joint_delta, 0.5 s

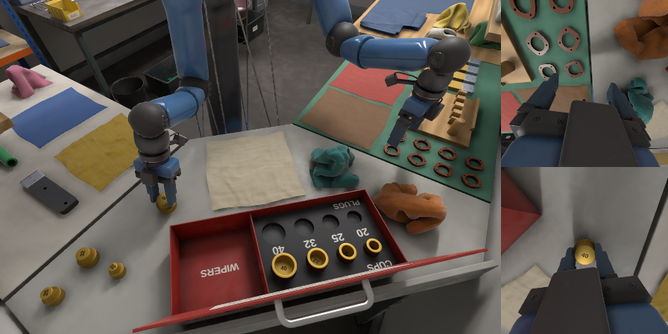R joints 48 0 119 -2 -104 8, 337 -508 41, 15 -21 -97, -83 -56 0, 38. L joints -12 39 74 0 -113 12, 630 100 106, 0 0 -100, 0 -100 0, 94. Torso joints 615. Base. Camera 782 -570 625, -50 40 -77, 64 77 -2

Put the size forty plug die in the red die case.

R486529549495429514462 B500500500
